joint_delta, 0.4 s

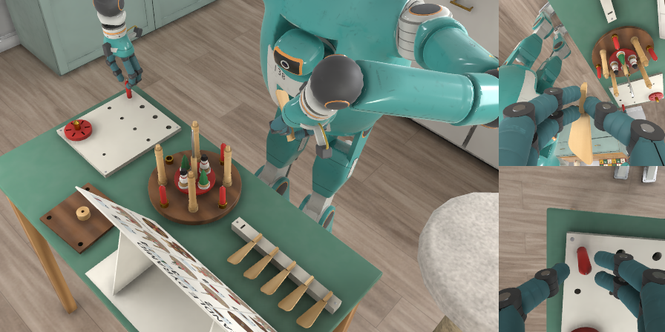R joints 45 106 -57 118 98 -60 -67, 328 -438 61, 1 7 -100, -5 100 7, 25, tips 0 -21 146, 12 21 147, -12 21 146. L joints 104 70 -68 87 -45 98 13, 432 174 337, -29 -41 -86, 81 -59 0, 1, tips 0 10 145, 12 -8 146, -12 -8 147. Torso joints 471. Base. Camera 1012 501 976, -54 -39 -75, -62 78 4

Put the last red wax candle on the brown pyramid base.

R489481493493477512510484t500507500i500491500m500492500 L500500500500500500500499t500490496i500508497m500510495 B500500500
